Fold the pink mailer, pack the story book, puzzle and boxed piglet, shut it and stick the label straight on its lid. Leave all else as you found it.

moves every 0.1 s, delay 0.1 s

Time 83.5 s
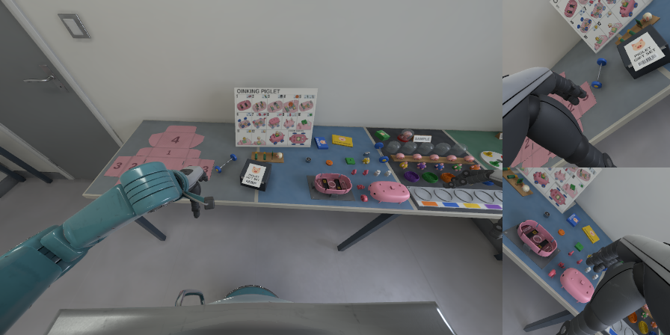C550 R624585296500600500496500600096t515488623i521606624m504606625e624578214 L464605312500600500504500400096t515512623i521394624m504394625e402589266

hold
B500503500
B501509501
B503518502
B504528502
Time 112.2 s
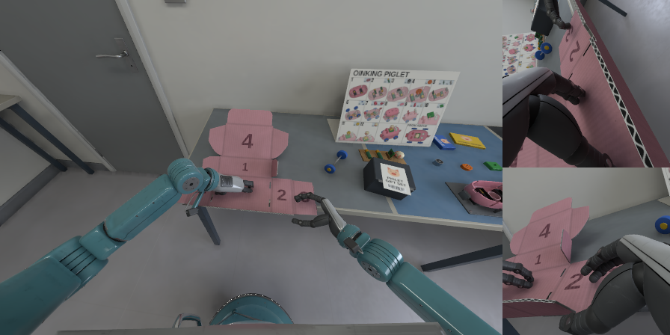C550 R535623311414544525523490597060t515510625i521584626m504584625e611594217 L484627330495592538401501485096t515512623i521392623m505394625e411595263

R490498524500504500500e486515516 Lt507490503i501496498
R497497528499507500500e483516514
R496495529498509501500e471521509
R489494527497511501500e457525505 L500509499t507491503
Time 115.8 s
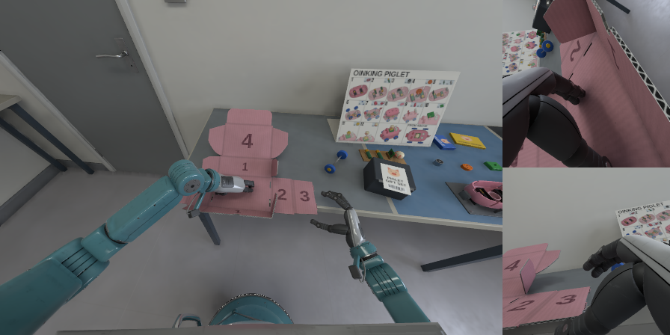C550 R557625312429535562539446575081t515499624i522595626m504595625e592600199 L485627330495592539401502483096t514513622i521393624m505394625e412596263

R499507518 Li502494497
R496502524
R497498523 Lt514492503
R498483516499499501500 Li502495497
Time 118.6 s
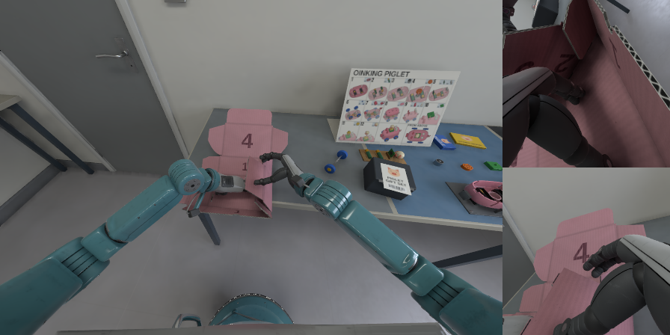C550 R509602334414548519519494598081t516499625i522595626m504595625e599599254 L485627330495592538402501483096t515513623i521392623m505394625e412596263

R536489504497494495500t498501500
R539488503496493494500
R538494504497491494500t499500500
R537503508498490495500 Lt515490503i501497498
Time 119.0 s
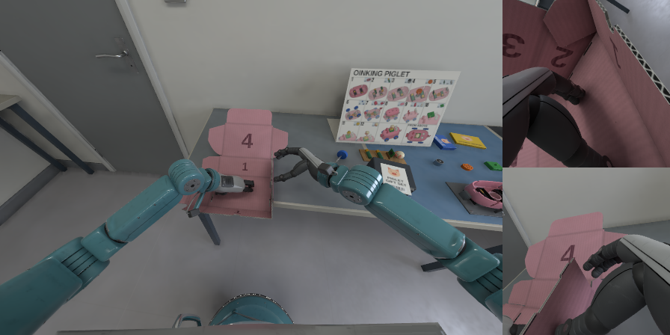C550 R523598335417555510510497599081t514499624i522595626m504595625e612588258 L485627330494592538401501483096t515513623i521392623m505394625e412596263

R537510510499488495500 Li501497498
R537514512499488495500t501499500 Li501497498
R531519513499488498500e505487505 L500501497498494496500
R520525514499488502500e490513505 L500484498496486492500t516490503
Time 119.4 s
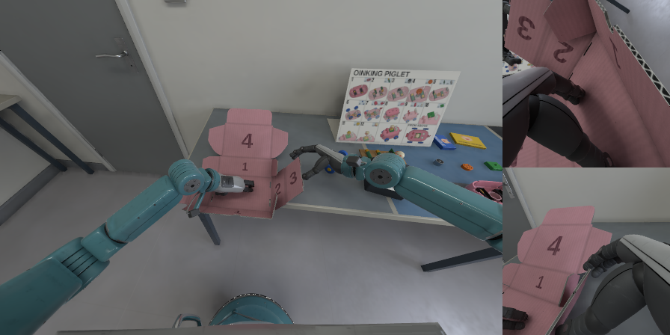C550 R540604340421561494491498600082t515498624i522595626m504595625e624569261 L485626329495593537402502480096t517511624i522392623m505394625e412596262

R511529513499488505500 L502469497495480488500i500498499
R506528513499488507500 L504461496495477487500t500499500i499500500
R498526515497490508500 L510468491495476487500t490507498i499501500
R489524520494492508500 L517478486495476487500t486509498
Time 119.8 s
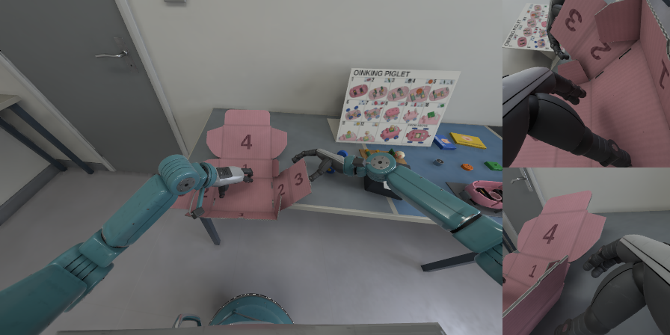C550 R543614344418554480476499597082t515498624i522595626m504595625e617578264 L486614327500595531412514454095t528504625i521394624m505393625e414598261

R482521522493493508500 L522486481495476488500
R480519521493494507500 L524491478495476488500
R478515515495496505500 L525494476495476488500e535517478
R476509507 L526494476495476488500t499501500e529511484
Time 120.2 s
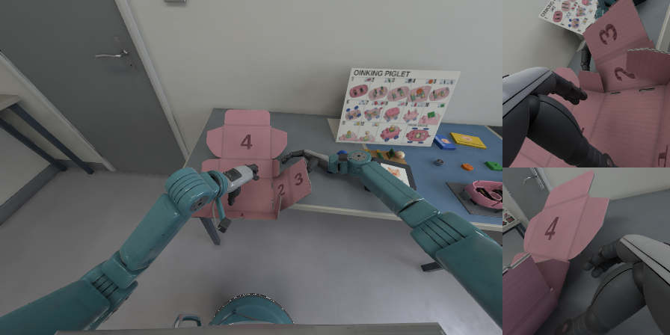C550 R534623353415540466465506594082t515498624i522595626m504595625e595585279 L498608318509597524441525423096t516511623i521398625m505393625e430607252

R475506503 L525496477495476488500e524507490
R474504503 L524499477495476488500e521505491
R480504502 L520510481496478488500e517506484
R491502501 L514526487496480489500e512508472
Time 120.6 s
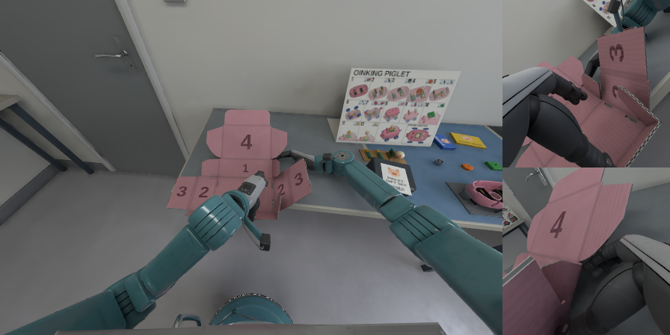C550 R524624353415540466465506593082t515498624i522595626m504595625e591586280 L507607309517596523472527408096t515512623i521398625m505393625e438609249

L508540493496482491500e505508467
L503546498497485492500e500506469
L500541501498491495500
L499529504499496498500
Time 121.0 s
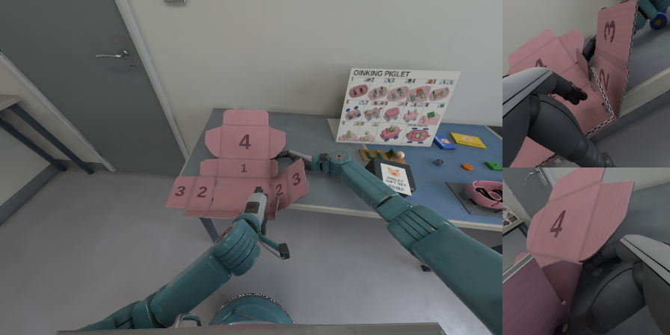C550 R523625354415540466465506594082t515498624i522595626m504595625e589587281 L510624307524594523499524403096t515512623i521398625m505393625e441612237

L500515505
L500506502
Lm499501500
hold
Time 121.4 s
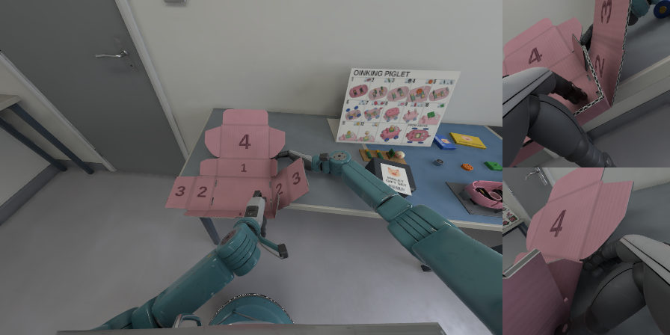C550 R523625354415541466465506594082t515498624i522595626m504595625e590587281 L510629308524594524501524403096t515512623i521398625m505392625e440613234

hold
R498500499500497500500 L501502501501498500500
R494500497500493500500 L503504503502495500500m499503501
R494496495501489501500 L503502506498495500500
R496491493502486501500 L501499510490497500500
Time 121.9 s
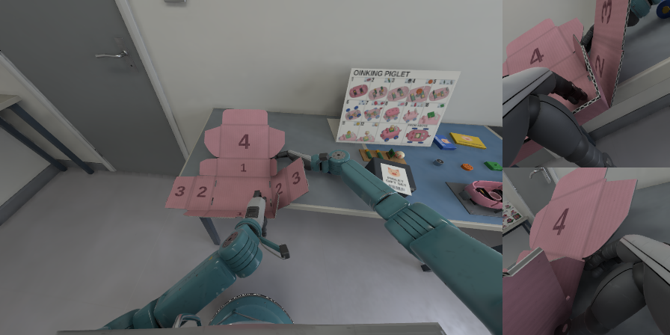C550 R522624352418540460459506591082t515498624i521595626m504595625e586585284 L511630309523594527505526404096t515512623i521398625m504393625e443613234

R497488492502487501500 L500497513485499500500
R496487490501490500500 L500497513483500500500m499502501e513494529
R496488489499494499500 L500497513482500500500e508492535
R495490488497498498500 L500498513482501499500e505490537
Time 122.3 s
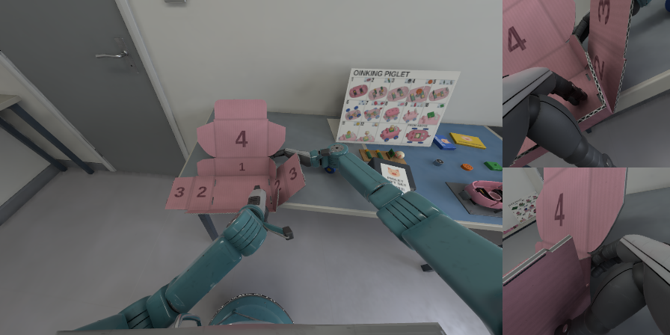C550 R521620349424541449446503584082t515498624i521596625m504595625e585583287 L511627313523596513507511401096t515512623i521398625m504396625e448611241

R494491487496503498500i500499500 L500499512483501499500m500497501e501489534
R494492487495507497500 L500500510485501499500m500493501e499488531
R494495487495509498500 L500502509488500499500m500489500e498489525
R494497488497510499500t501501500 L499503509491500499500m500487500e498491519
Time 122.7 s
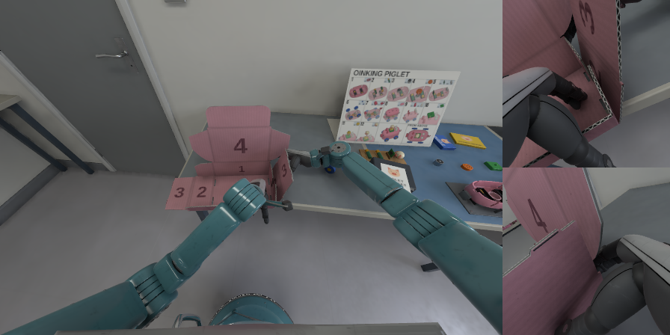C550 R519616344424541450449510585083t515498624i520597625m504595625e593584281 L511624317525597493507491401096t515512623i521398625m503403626e448607255

R495499488498508499500i501497500 L499504511492500499500m501484499e499492517
R495499487498506499500 L499503513492501500500m500483499e500491518
R495500488498503500500i501494501m501496501 L499504511493501500500m500481498e501492514
R495500492t502499500i501492502m501493501 L499505506m499480498
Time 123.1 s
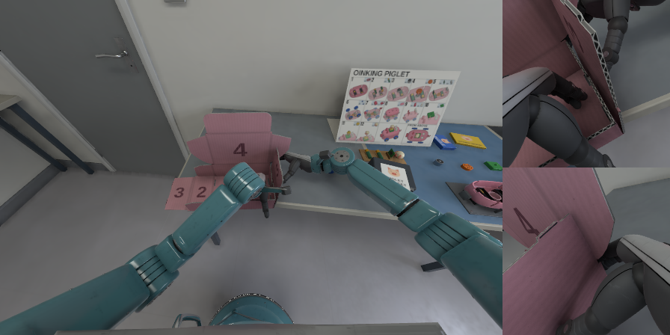C550 R518615340419542459461514591086t514499624i521600624m503600625e601585275 L511623320526595485507482402096t515513623i521398625m505402626e448603263

Rt503499500i501491502m501492501 Lm499480497
Ri501489502m501491501 Lm499481497
Rt504499500i501488502m501490501 L499506501497500500500t501498501m499482497
R496500497499498501500i501488502m501489500 L498502505496500498500m498484497e497496507
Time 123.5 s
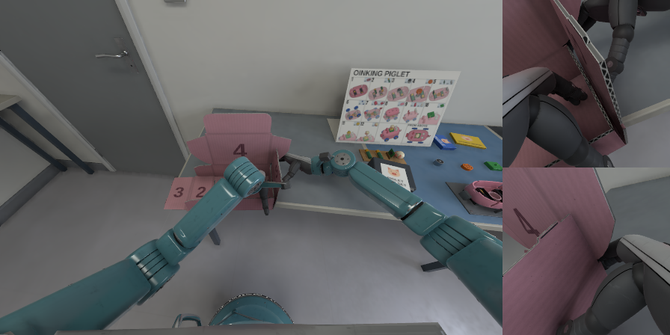C550 R518615339418541460462514591087t513499624i521600624m503601625e602585274 L511622322526595483506481402096t515514622i521398625m505393626e448602264

R497500499499497501500i501487502m502488500 L498495512494501495500t501497501e493491515
R497500499i501487502m502488500 L498489516501501495500m498492497e486489518
Rt503501501i501487502m501488501 L499485515513501497500t501492503m499499499e479492512
R498501496t500501501i501487502m501488501 L500485510522502499500t501489504m500510502e479499502
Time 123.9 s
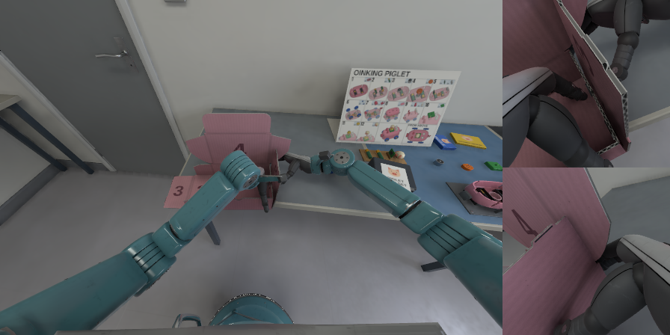C550 R517614339418540459461514591086t516497624i521598625m505598625e601585274 L511620324530594482505480402096t515519620i521398625m503379623e444600268

Rt499501500 L500486507525502499500t500486505m501513503e482504494
Rt498502500i500492501m500494500 L500487504525502499500t500483506m501511502
Rt498509501m500496500 L500487500525502499500t500481507m501506501
Rt499516501i499488501m500494500 L499488498526502499500t500480506
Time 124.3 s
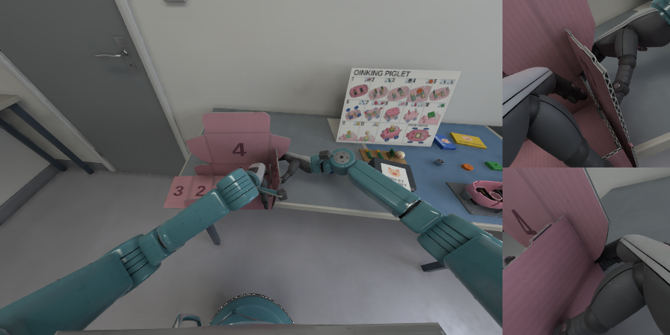C550 R517614340418541459461514591084t516498624i522597625m505597625e601585275 L512615327531594514502514401096t516521620i521398625m504391625e436601265

Rt500517501i499486502 L499490497526502499500t500481506m500501500
Rt501512500i500487501 L500491496526501500500
Rt502503500i500490501m500494500 L501490495527500500500t500482505e489506483
Rt502498500i500493501m500496500 L501492493527499501500e493506483
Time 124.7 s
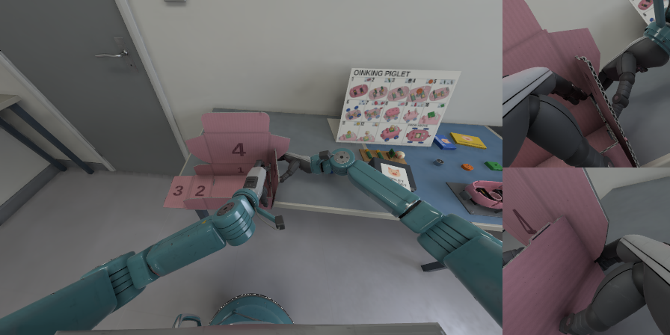C550 R517614339419540458461514591074t513509625i521598625m505598625e601585275 L512610325531581549499552415096t516516622i521398625m504393625e430606256

Rt502496500i499494501 L501495491527497503500t500480505e499507483
Rt502495500i499494501m500496501 L502497490527495505500t499479505e503507484
Rt502495500i499495501m500496501 L503496490527495505500t499480505
Rt502495500 L503496491527495505500
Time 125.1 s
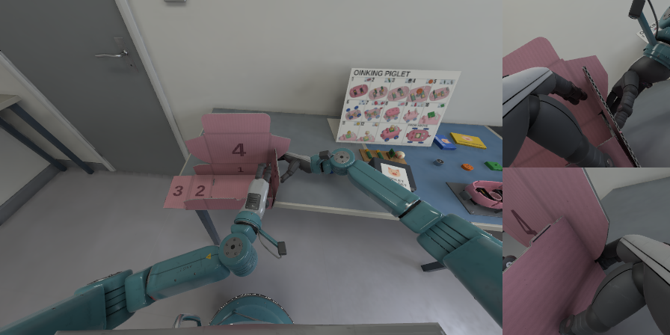C550 R517614339419540458460514591079t513506625i521599625m505600625e601585275 L512607322525563573498576435096t516513623i521398625m504393625e430608250

Rt502499500i500492502 L502497491527495505500
Rt502502500i500491502m500493501 L502498491527495505500t498484503
L502497492528495505500t498486503
Rt501502500 L502497492527496506500t498488502
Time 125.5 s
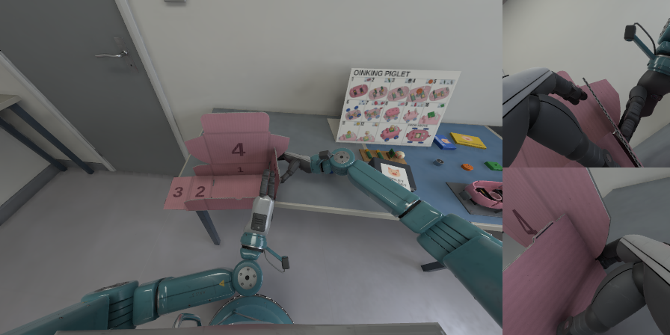C550 R517614339419540458461514591084t514503625i521601624m505602625e601585275 L513606317516535592494594465096t516508624i521398625m504393625e432609246

L503498493527497507500t498490502
L504500495525499510500t498491502
L506503496522501515500t498493502
L507504499517502519500t499493501
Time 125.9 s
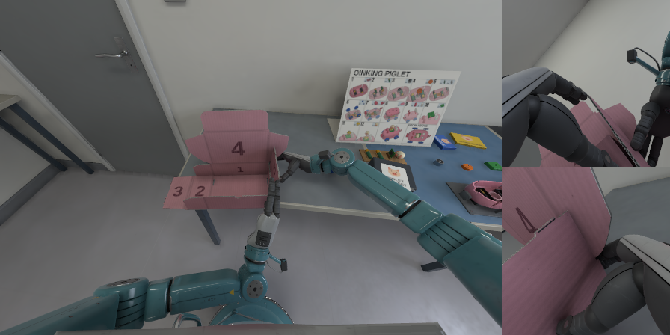C550 R517614339418540459461514591083t515504625i521602624m505602625e601585275 L515605311511500599481598502096t514507624i521398625m504393625e436609250

L508503502511503522500t500494501e488492517
L509503505505504524500t500496501
L509502507501504525500t501497501
L507500510494501519500t501497501
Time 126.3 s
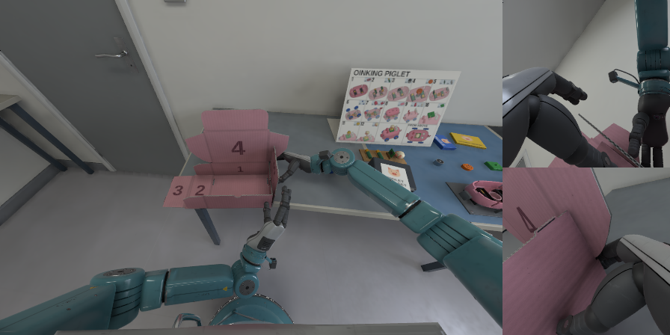C550 R517614340418540459461514591083t515504625i521602624m505602625e601585275 L519607310516495599455588512096t514508624i521398625m504393625e431607253

L504497514486497510500t501496501
L502495516481494504500t500496501
L501494518479493502500
L500494519478492501500t497495501e513505493
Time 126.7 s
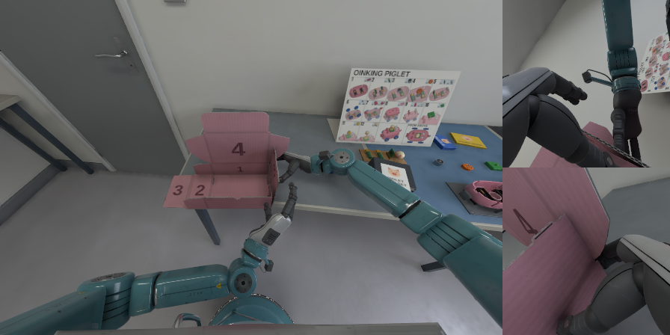C550 R517614339418540459461514591082t515504625i521601625m505602625e601585275 L521608313512518598440579492096t517512623i521398625m504393625e429608249

L500495519478492501500e516503498
L500496514484495501500t496493502
L500497509494498500500t495492502
L499498505t495490502
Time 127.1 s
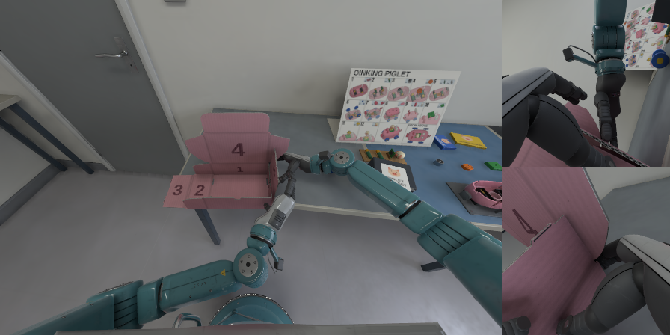C550 R517614339418540458461514591081t515505625i521600625m505601625e601585275 L521608318501549587442571460096t518516622i521398625m504393625e436610247

Lt494489503
Lt495488503
Rt500499500 L497497506499499497500t495488503
Rt500496500i500494501m500495500 L494496509494498491500t495487503
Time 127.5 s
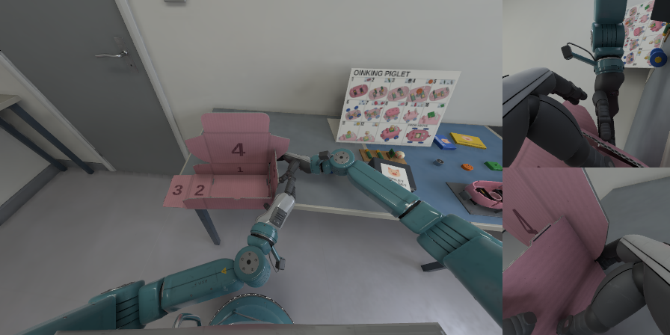C550 R517614339418540458461514591081t515505625i521600625m505601625e601585275 L521608318501550587443571460096t517515622i521398625m504393625e436610246

Rt500493500i500496501m500496500 L492495511491497487500t494487503
Rt500493499 L491495512490496485500
R499502496m499494500 L491495512490496485500t494487503
Ri499493501m499492500 L491495511490496485500
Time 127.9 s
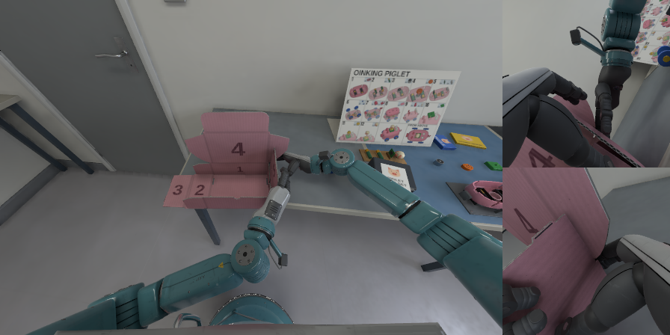C550 R517614339418540458461514591090t515498625i522602624m505603625e601585275 L518607320507562578460574446096t515514623i521398625m504393625e437610244

Ri499491502m499491501 L490496510491497485500t495486503
Ri500490502m500490501 L490498510491497484500t496486503
Ri500489502m500489501 L489499510491497484500e494500500
Ri500488502m500488501 L489499510492498484500t497486503
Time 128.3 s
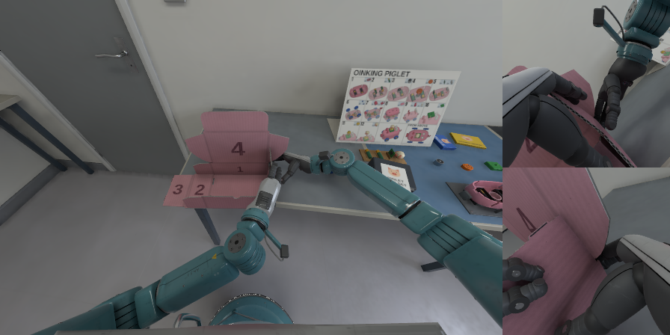C550 R517614339418540459461514591091t515497624i521602624m504602624e601585275 L516607322519571568479571432096t513514622i521397625m505393625e437611243

Ri500487502m500488501 L489499510492497484500t498486503m499501500
Ri500487502m500487501 L489499510491496484500t499486503
Ri500487502 L490501511489494486500t499487503m497501500
Ri500486502m500487500 L491503511488493489500t500487503
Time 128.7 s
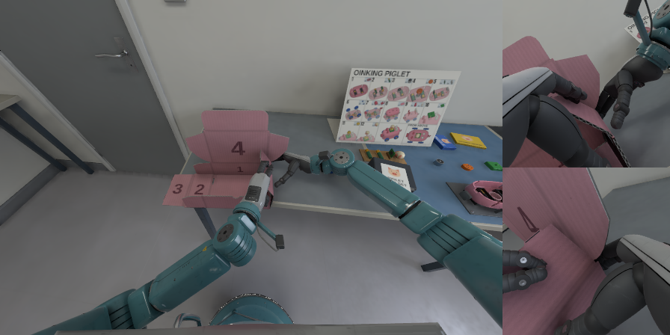C550 R517614339418540459461514591089t515497624i521600625m504600625e601585275 L513607324532574560495564423096t513515622i521397625m506393625e436611241

R500502496m501487500 L492504511487492490500t500487503
Ri500486502 L492505511486492490500t500488503m497501501e510499505
Ri500486502m501487500 L492505511485493490500t500489503m496501501e503497512
L492506511485494490500t501490502e494494520
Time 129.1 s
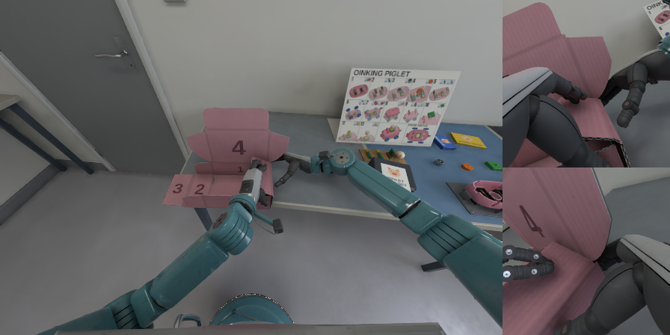C550 R517614339418540459461514591087t515497624i521599625m504598625e601585275 L511609326539579548512547412096t513516621i521397625m505393625e439611242

Ri500486502 L493507510484496490500t501490502m497502501e489492525
Ri500486502 L494508509484497491500t501490502e489492523
Rm501488500 L495508509483498491500e487490524
Ri501485501 L496508509483499491500t501492502m499503501e483487526
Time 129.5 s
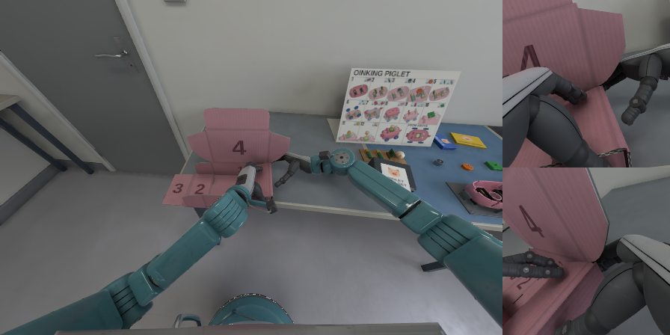C550 R517614339418540459461514591086t515496624i521598625m504597625e601585274 L509613327550582528522520404096t513516621i521397625m503392625e434608252

L497509508484501490500t502491502e484488521
Rm501488500 L498510506484503490500t503492502m499504500e488493513
Ri501485502 L499510504484505491500m500504500
Ri501485502 L500509502483506492500i500497499
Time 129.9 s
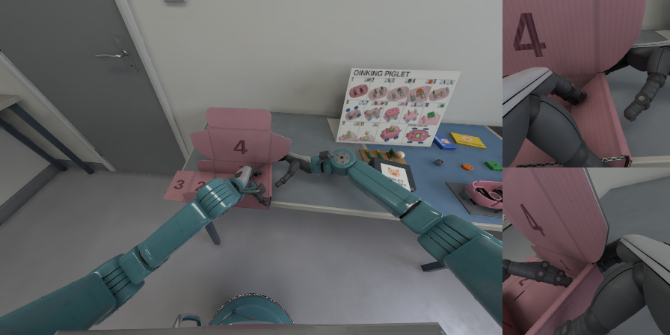C550 R518615340418541459462515591086t515496624i521598625m504597625e602585274 L509616327561579510520497402096t513514622i521396625m503393626e429605257

L501509501483507492500t503494501m501501500
Ri501485502 L501508500484507491500m501498500
L500507498484506491500m501498500
Rm501491500 L499507496483503493500
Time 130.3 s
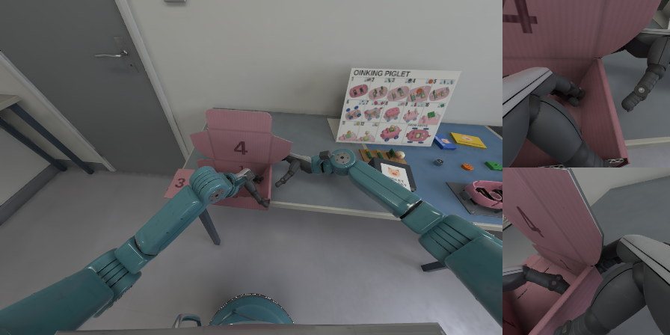C550 R518614339418541459462515591084t515496624i521595625m504595625e602584274 L510619325570570488509474404096t516512622i521392623m503396626e427603259

Ri501489501m501493500 L499506496486502496500i500502501
Ri501491501m501495500 Li500503501m499499500
Ri502493501m501498500
Ri502494501m501499500 Li500503501
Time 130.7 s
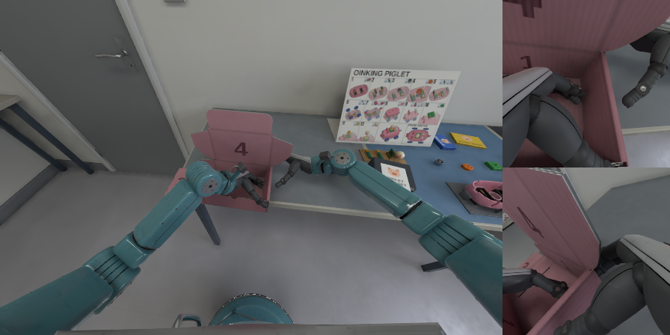C550 R518614339418541459462515591080t515496624i520591626m504590626e602585274 L509619323575562476504460409096t516511622i521392623m507395625e427603260

Ri502495501m501500500 Li500504501
Ri502496501m501501500 Lm496498500
Rm500502500
Ri501496500m500502500 Li501504502m495497501
R497501498500498500500i501496500m500502500 Lm494497501
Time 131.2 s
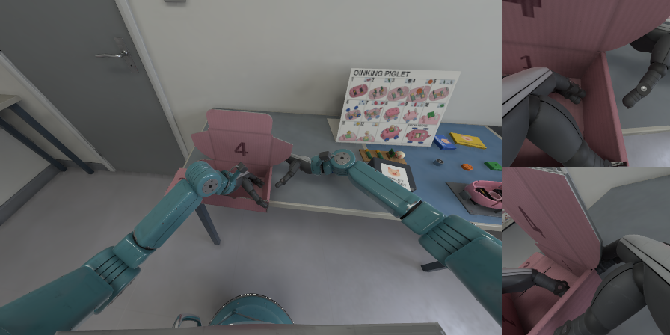C550 R518614339418540459461515591082t515496624i522594626m505593625e602585274 L509619323575562476504460409096t516511622i521393623m507395625e426603260

Ri501497500m500502500
Rm500502500 Lm493497500
Ri501497500
Lm492496500
